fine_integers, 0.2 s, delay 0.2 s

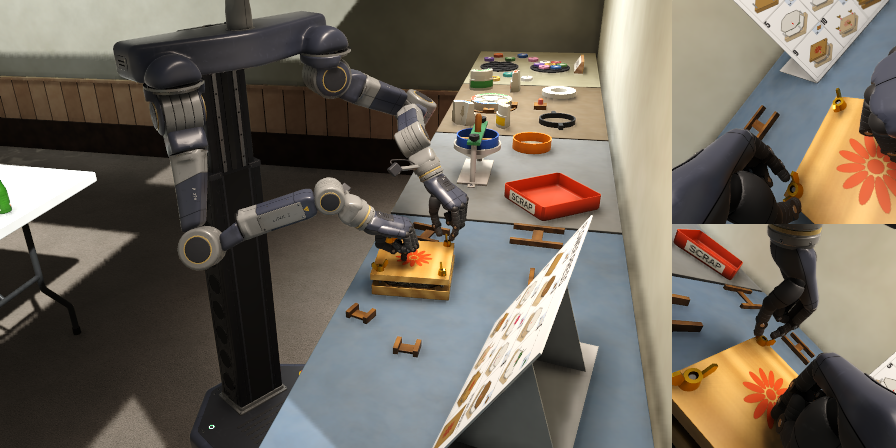R 443 117 920, 16 21 -96, 59 76 27, 0, tips 21 44 80, 19 45 123, 6 44 75, -10 40 66, -22 38 60. L 459 243 940, 0 0 -100, -100 -9 0, 10, tips 15 -29 124, 15 -64 125, 6 -44 74, -10 -40 66, -22 -39 59. Base. Camera 1378 -848 1658, -70 57 -44, 65 76 -5
44268,11749,91985,9834,28663,3878,0,2105,4396,8025,1901,4485,12333,586,4382,7453,-1010,4027,6627,-2226,3843,5980,45853,24263,93965,23188,-21182,-7,992,1504,-2872,12447,1513,-6368,12513,608,-4360,7424,-1018,-4026,6574,-2171,-3884,5940,0,0,0

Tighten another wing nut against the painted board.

43908,11573,90719,9828,28790,3500,0,2144,4444,8070,1997,3446,11849,581,4402,7474,-1016,4060,6629,-2226,3892,6023,46239,24410,92675,23246,-21055,66,991,1481,-2856,12433,1468,-6435,12519,558,-4355,7350,-1031,-4041,6552,-2070,-3883,5909,-5,4,1
